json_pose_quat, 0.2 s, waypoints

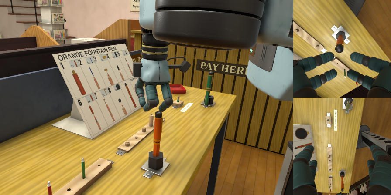R 250 -299 330, 0 0 -100, -97 26 0, 112, tips 19 -66 131, 19 66 131, -19 66 131, -19 -66 131. L 374 109 173, 0 0 -100, -44 90 0, 27, tips 19 21 109, 19 -22 110, -19 -17 108, -19 17 108. Base. Camera 305 626 397, 15 -93 -34, -98 -17 4
{"right": {"position": [0.250, -0.299, 0.330], "rotation": [0.000, 0.609, -0.793, 0.000], "gripper": 0.112, "thumb": [0.019, -0.066, 0.131], "index": [0.019, 0.066, 0.131], "middle": [-0.019, 0.066, 0.131], "ring": [-0.019, -0.066, 0.131]}, "left": {"position": [0.374, 0.109, 0.173], "rotation": [0.001, -0.227, 0.974, -0.001], "gripper": 0.027, "thumb": [0.019, 0.021, 0.109], "index": [0.019, -0.022, 0.110], "middle": [-0.019, -0.017, 0.108], "ring": [-0.019, 0.017, 0.108]}, "base": [0.000, 0.000, 0.000]}

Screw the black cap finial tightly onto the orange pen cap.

{"left": {"position": [0.373, 0.144, 0.197], "rotation": [0.001, -0.227, 0.974, 0.000], "gripper": 0.029, "thumb": [0.019, 0.023, 0.109], "index": [0.019, -0.022, 0.109], "middle": [-0.019, -0.022, 0.109], "ring": [-0.019, 0.021, 0.109]}}
